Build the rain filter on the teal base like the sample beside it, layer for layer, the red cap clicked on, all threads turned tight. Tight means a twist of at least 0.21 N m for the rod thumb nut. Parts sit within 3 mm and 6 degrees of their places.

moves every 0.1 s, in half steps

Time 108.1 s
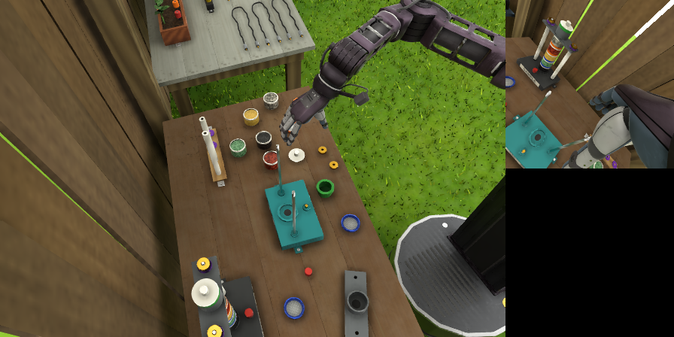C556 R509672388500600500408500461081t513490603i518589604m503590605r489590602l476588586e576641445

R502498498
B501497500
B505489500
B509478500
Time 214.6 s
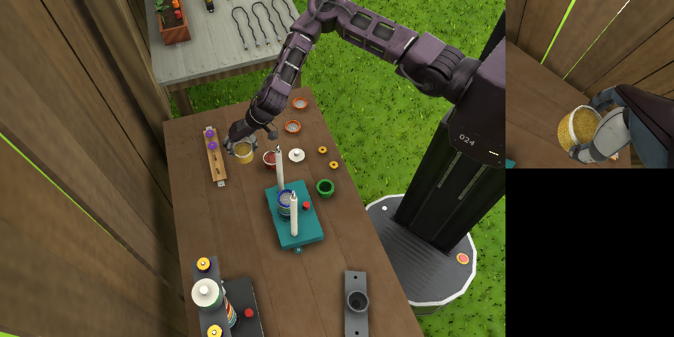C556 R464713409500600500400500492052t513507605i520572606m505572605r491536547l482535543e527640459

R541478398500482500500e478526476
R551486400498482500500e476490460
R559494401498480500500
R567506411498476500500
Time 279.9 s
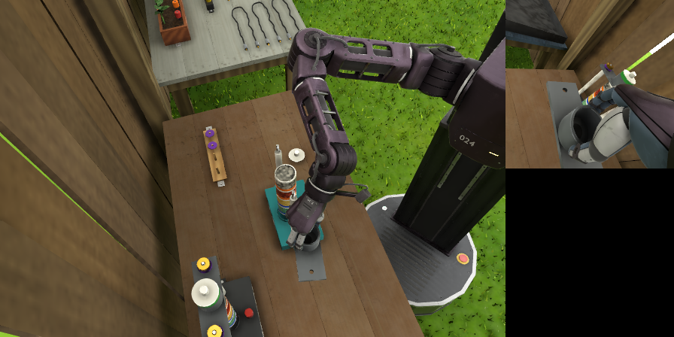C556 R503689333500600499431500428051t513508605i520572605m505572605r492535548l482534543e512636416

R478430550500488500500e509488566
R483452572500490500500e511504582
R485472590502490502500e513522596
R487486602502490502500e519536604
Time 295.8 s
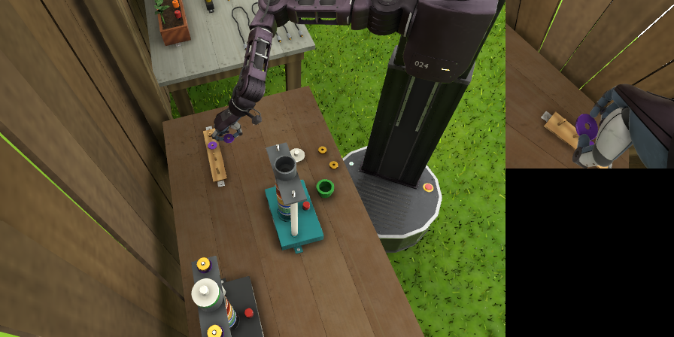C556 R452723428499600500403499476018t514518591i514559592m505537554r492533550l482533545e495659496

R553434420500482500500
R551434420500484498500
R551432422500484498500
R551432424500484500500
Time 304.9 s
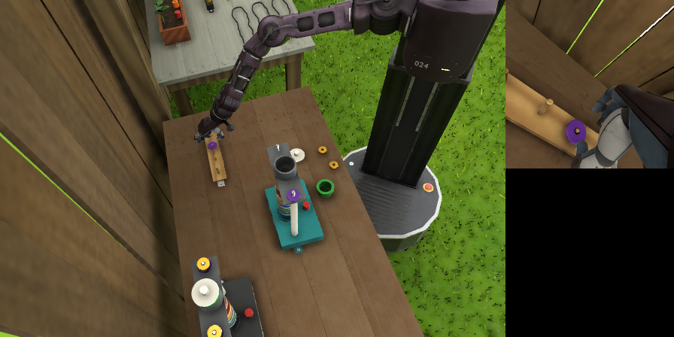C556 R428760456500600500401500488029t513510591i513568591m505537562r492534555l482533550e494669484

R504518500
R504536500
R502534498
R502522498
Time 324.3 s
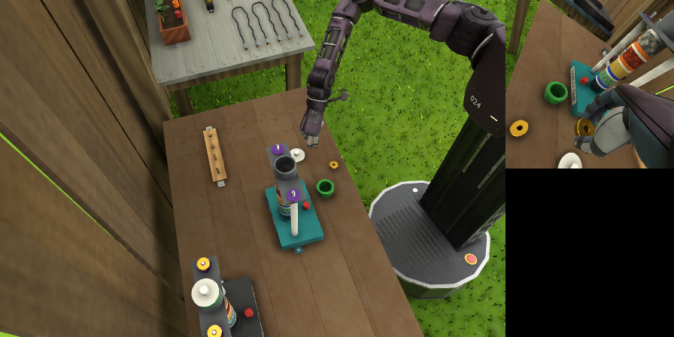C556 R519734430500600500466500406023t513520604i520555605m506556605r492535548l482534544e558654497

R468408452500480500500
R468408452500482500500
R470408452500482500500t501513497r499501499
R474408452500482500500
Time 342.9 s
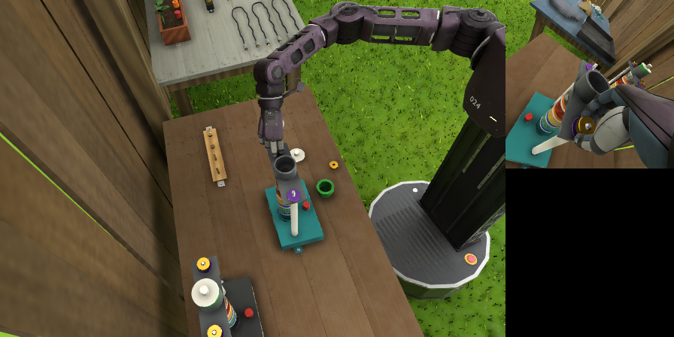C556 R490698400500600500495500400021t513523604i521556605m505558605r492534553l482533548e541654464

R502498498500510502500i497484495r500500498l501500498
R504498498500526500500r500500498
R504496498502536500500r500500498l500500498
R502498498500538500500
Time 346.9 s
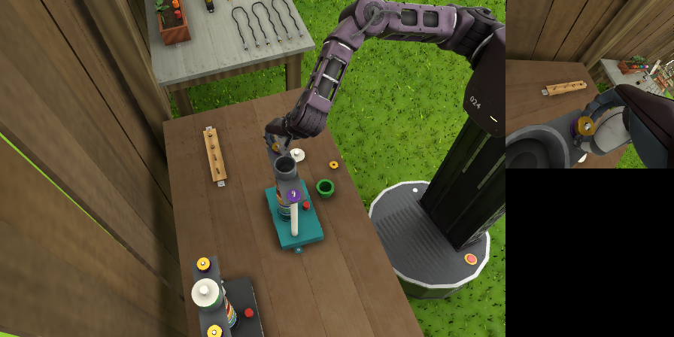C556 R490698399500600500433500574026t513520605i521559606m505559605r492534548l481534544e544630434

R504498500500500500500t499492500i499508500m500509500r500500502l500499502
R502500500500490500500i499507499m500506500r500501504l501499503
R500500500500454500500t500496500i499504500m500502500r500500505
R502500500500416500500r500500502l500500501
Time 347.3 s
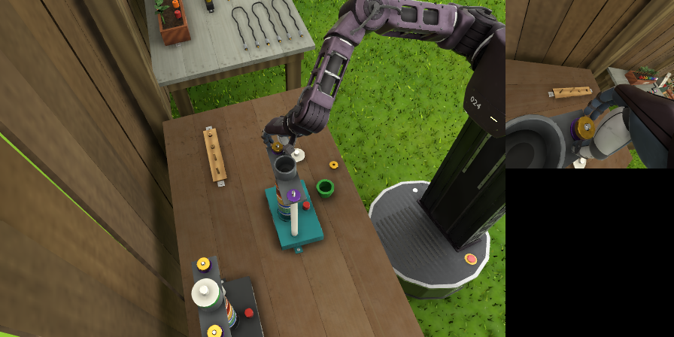C556 R490698399500600500418500557039t513514605i520566605m505565605r492534552l482533547e544629437

R504500500500396498500i500499500r500500502l500500501e493508604
R506498498500394498500r500500502l500500501e491540616
R502498498498394500500
R500498500498396502500r500500502l500500501
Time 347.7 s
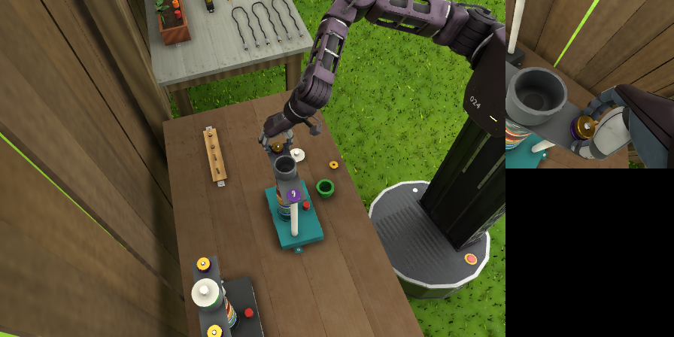C556 R490698400501600501401501484038t513513605i520564605m505565605r492534554l482533548e543634459

R502498498498398502500l500500501
R504498498498406500500l500499502
R502498500500412500500r500500501
R500498500500416500500l500500501
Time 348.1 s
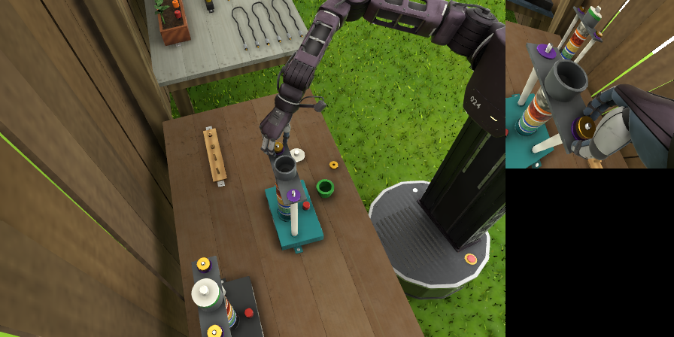C556 R491698400500600501428501431038t513513605i520564605m505565605r492534555l482533549e544640470

R500498498500412500500e492570506
R502500500500404500500
R502502502498406500500
R504498496498438502500
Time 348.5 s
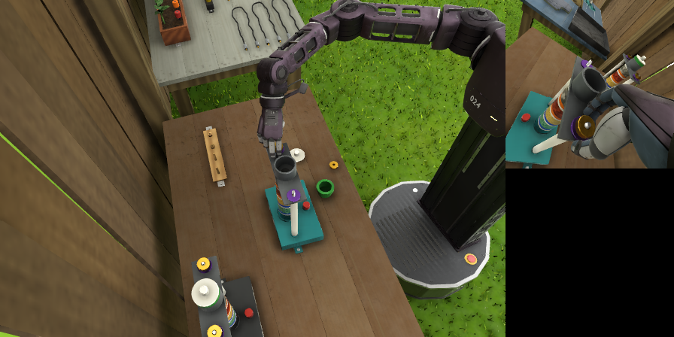C556 R490698400500600500491500400038t513513605i520564605m505565605r492534555l482533550e541652466

hold
hold
R502498502500500500500
hold
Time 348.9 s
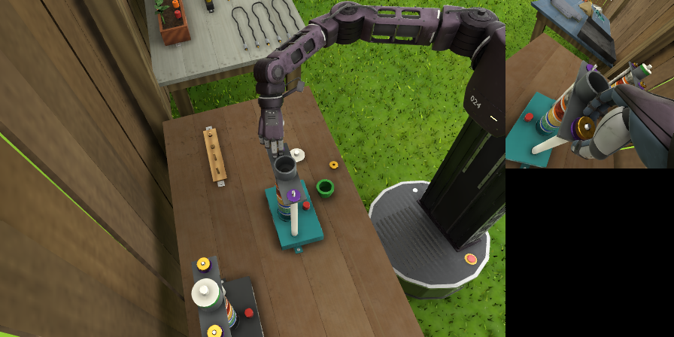C556 R490698400500600500496500400038t513513605i520564605m505565605r492534555l482533550e541653464

R502500498
hold
hold
R504498500
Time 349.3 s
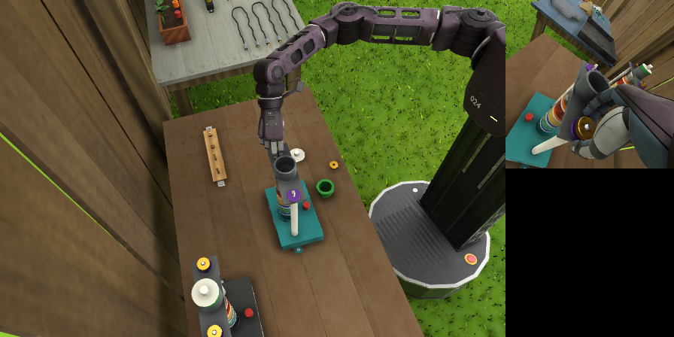C556 R490698400500600500496500400038t513513605i520564605m505565605r492534555l482533550e541654464

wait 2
Rt500502500i500499500m500499500
Rt500505500i500495500m500495500
R502500500t500505500
Rt500505500i500495500m500495500
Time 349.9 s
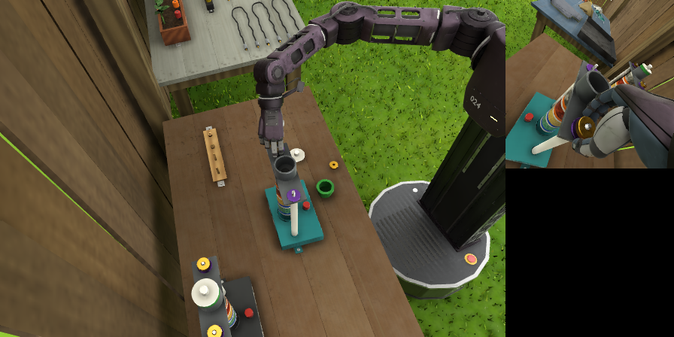C556 R490698400500600500496500400033t513516605i520562605m505562605r492534555l482533550e541654464

Rt500505500i500495500m500495500
Rt500505500i500495500m500497500
Rt500505500i500501500m500501500
Rt500508498i500496499m500496499
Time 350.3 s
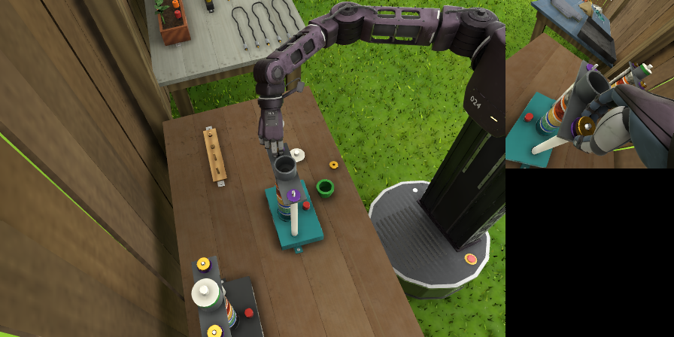C556 R490698400500600500496500400026t513520605i520558606m505559606r492534555l482533550e541654464

Rt501518494i499490497m500490496r500500498l501500498
Rt503527489i498484495m499484494
Rt503527489i498484495r500500497
R502498498500510500500t501524491i498486496m499486495l501500498
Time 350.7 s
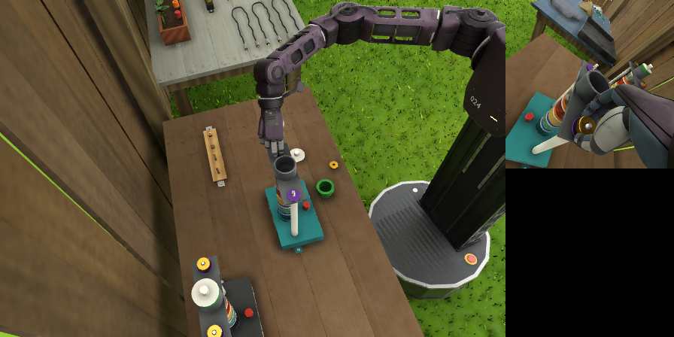C556 R490698400500600500496500400022t514523604i520557605m505558605r492534554l482533548e541654464

R502498498500526500500t501519494i498489497m500489496r500500498
R502498500500538500500r500500498l500500498
R502498500500540500500t501520493r500500498l500500498
R502498500500540502500t501521493r499500498
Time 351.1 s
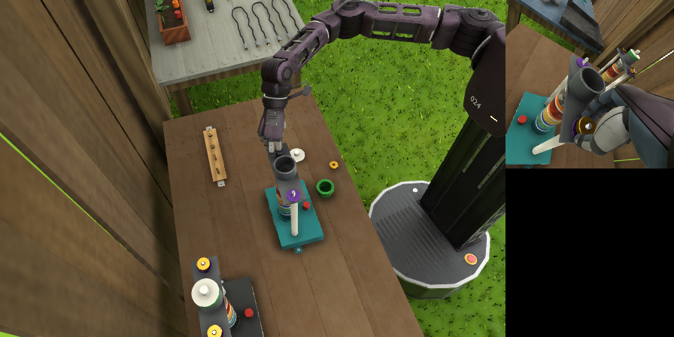C556 R491698400500600500476500403022t513522604i520557605m505558605r492534551l483533546e542652469

R502498500500540502500t502524491i499487496m500487495r499500498l500500498
R502498500500540500500t503527489i498486495m500486494r500500498
R500498500500540500500t503528488i498485495m499485494r500501498l500501499e504474506
R502498500500540500500t503525490i498487496m499486495
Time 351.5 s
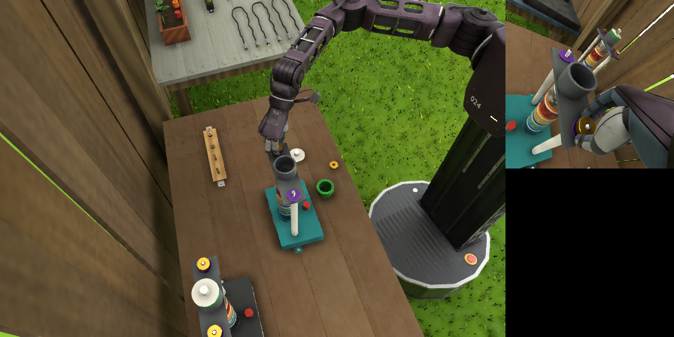C556 R490698399500600500446500416022t512522604i520556605m506558605r492534549l482533544e543648471

R502498500500542500500t503528489i498486496m499485494r500501499
R500498500500542500500r500501499l500501499
R502498500502540500500t504528489
R502498500502540500500
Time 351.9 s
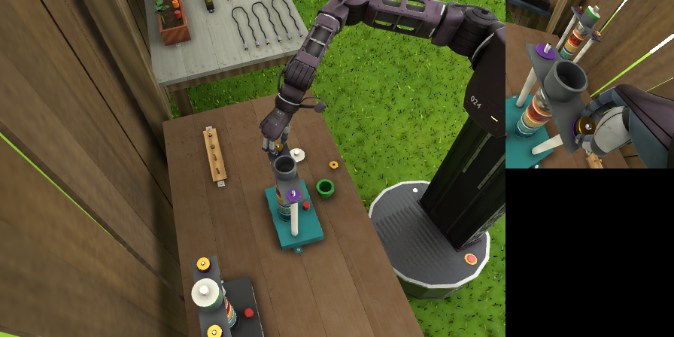C556 R491698399500600500427500432022t512523604i520556605m506558605r492535548l482535543e544644471

R502498502500542500500
R502498502500542500500e498484484
R502498502500542500500
R502498502502542500500
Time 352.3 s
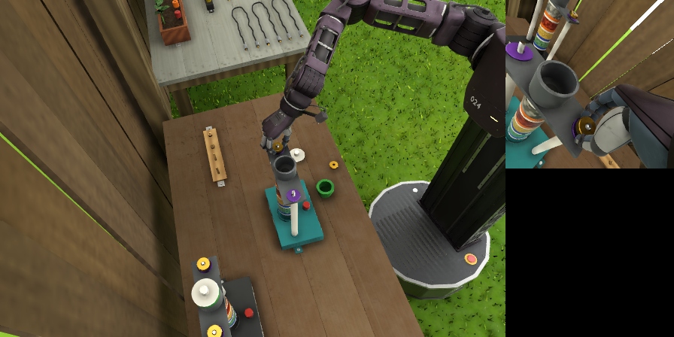C556 R491698399500600500409500459022t512523604i520556605m506558605r492536547l482535543e543641468

R502498502502542500500
R502498502500540500500
R502498502500540500500
R502498502500534498500t506528488r500501499
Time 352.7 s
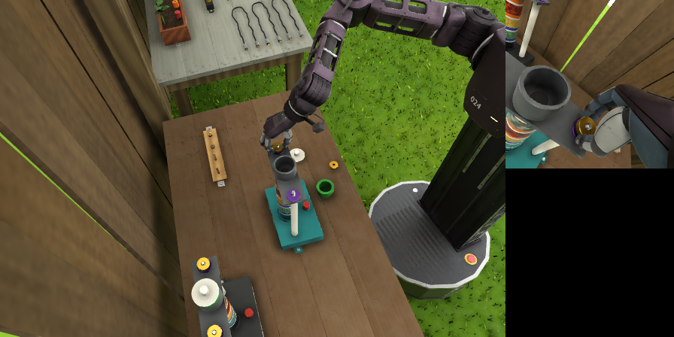C556 R490698399500600500401500487022t511523604i520556605m506558605r492536547l482535543e542640463

R502498502502524498500
R504498504502518500500
R502498500500498500500
Rt508528488i497486495
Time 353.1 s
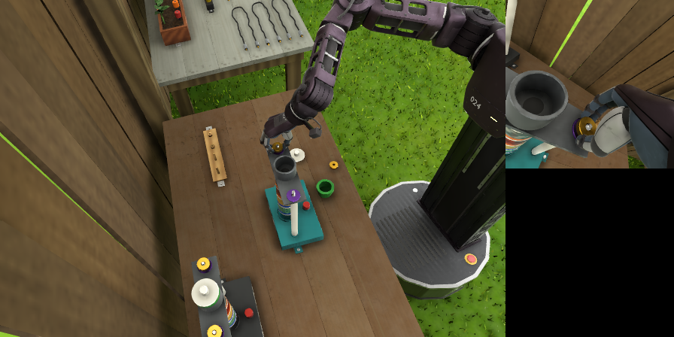C556 R490698399500600500400500499022t511522604i521555605m506558605r492536547l482535542e542640461

hold
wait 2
Rt506522493i499490497m499488496
Rt502508498i500496499m500496499
R504496502500502500500t500499500i500501500m500501500
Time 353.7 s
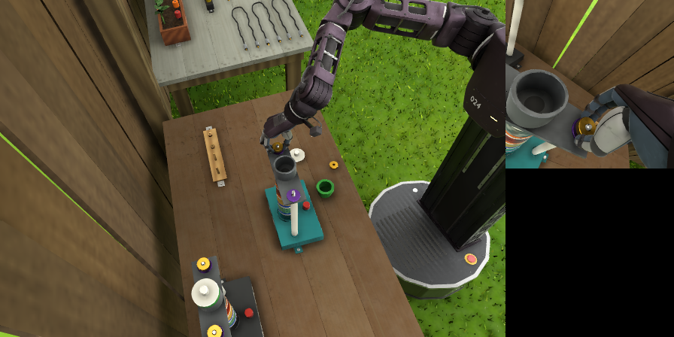C556 R490698399500600500400500495023t512521604i521556605m506558606r492536547l482535542e542640461

Rt499497500i499503500m500503500
R504498502t500495500i499505500m500505500
R504498504502492500500t500492500i499508500m500508500r500498504l500499503
R504500502502460500500t501494500i500507500m499504500r500499503
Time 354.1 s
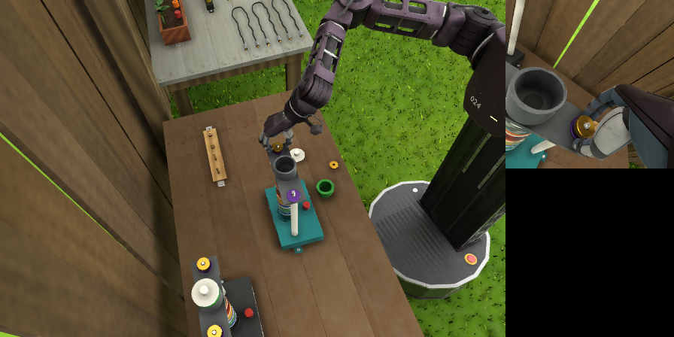C556 R490698400500600500400500490036t512515604i520563605m506565606r492535549l482534544e542640462

R504500500500428500500t501497500i500504500r500498506l500499505
R504500500500412500500r500500503l500499502e510512546
R502496500500414500500i500499500r500500503l500500501
R502496496498444500500r500500502l500500501
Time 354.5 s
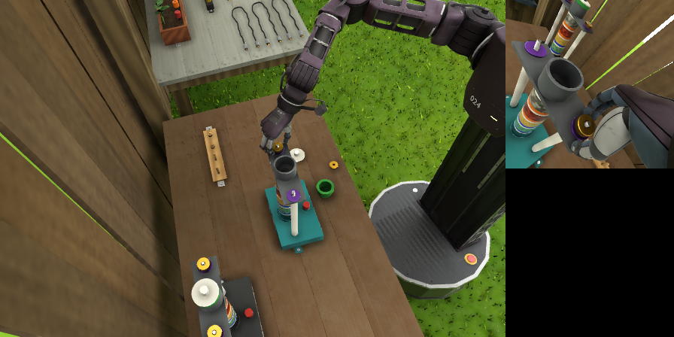C556 R490698400500600500422501437039t513513604i520565605m505565606r492535553l482533547e544643470

R502498496
Rr500500502
Rr500499502l501499502
Rt500505500i500495500m500494500
hold
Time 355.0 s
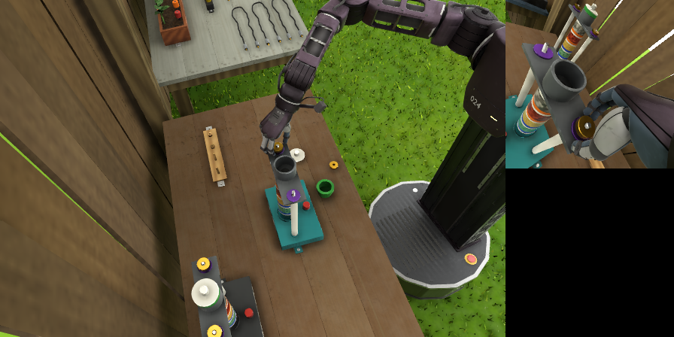C556 R491698400500600500425500434039t513513604i520564605m505565606r492534555l482533549e544644471

R502500500t500505500i500495500m500494500l500500501
Rt500504500i500495500m500494500
Rt500504500i500497500m500499500
Rt500504500i500500499
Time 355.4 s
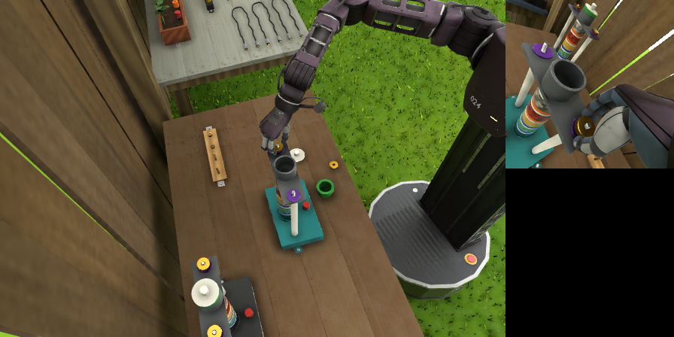C556 R490698400500600500425500434027t513519604i520559606m505559606r492533556l482532550e544644471

Rt500501500
Rt501509498i499493499m500492498r500500499l500500499
Rt502519494i499486497m500486495r500500497l501500498
Rt502527489i498482495m499482493
Rm499484493l501500498
Rt502527489m499484493r500500498l500500498
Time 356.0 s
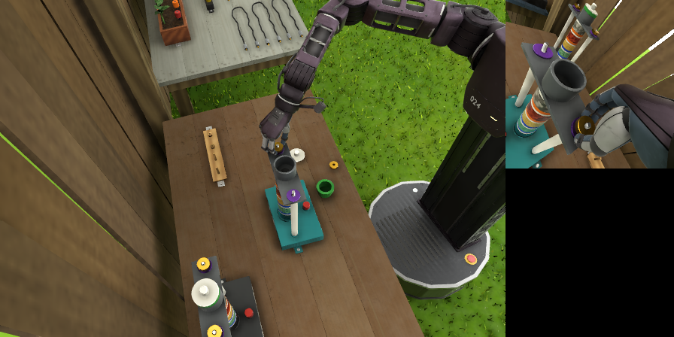C556 R490698400500600500425500434022t514523604i520557605m505557605r492533553l483533548e544644471

Ri498484495r500500498l500500498
Rr500500498l500500498
hold
Rr500500498l500501498
hold
hold
Rr500501498l500501499
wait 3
Rt501526490m500484494r499501499l500501499
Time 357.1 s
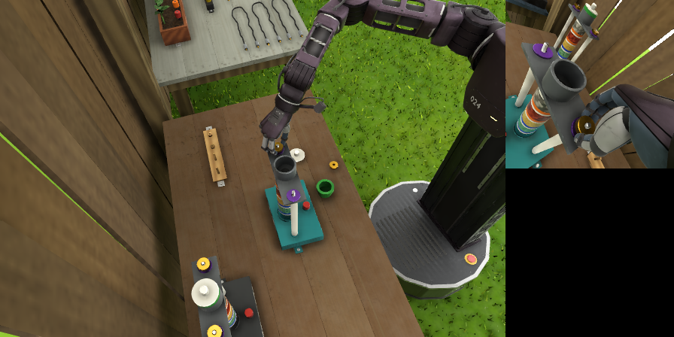C556 R490698400500600500425500434022t514523604i520557605m505557605r492534548l482534544e544644471

R502498500500510500500
R502498500500522500500
R504498500502528500500
R504498500502528500500
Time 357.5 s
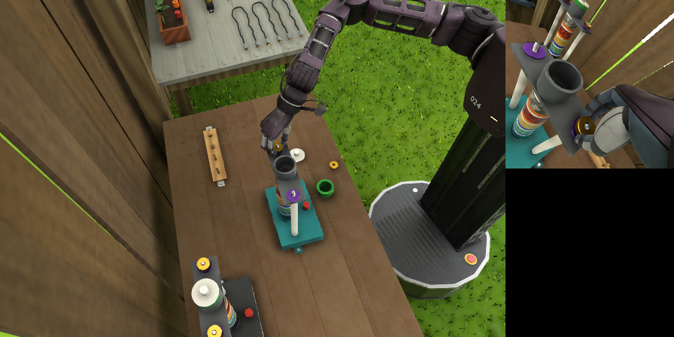C556 R490698400500600500417500444022t512523604i521556605m506558606r491535547l482535543e544643470

R502500500500528500500
R502498502500528500500t505527489m499483493r500501500
R502498502500528500500
R502498502500530500500e498488484
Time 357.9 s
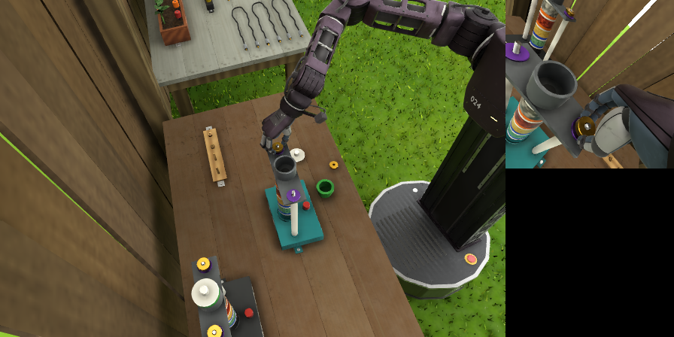C556 R490698399500600500408500461021t509523604i521556605m506558606r491536547l482535543e543642468

R502498502502530500500t508527489
R502498502502528500500
R502498502500522500500t511527489
R504498502500516500500
